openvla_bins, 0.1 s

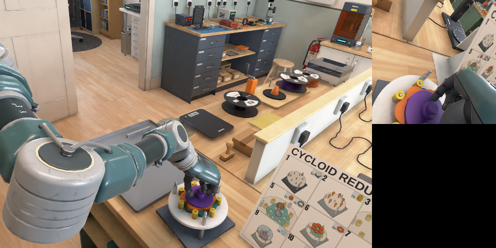R 40 189 766, -10 85 51, 97 -4 25, 25, tips 15 19 124, 15 74 126, 6 44 74, -10 40 65, -21 40 59. Base. Camera 659, 12 -85 -51

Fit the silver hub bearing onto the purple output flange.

128 124 126 128 128 128 65 128 128 128 128 128 128 128 128 128 128 128 128 128 128 128 128 128 128
